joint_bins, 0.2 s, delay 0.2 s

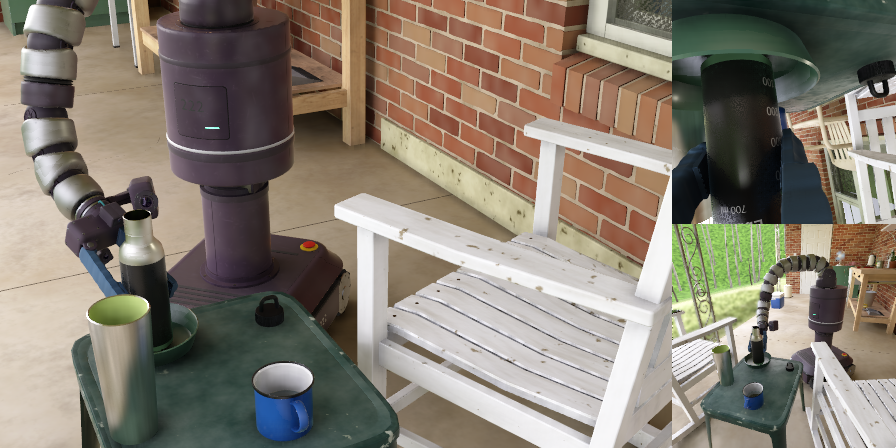R joints 26 31 -10 17 98 20 -161, 654 188 527, 34 85 -40, -93 37 -1, 70. Torso joints 5. Camera 1765 875 1233, -85 -30 -42, -33 95 -1

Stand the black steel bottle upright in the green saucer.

128 128 128 128 127 128 129 242 128
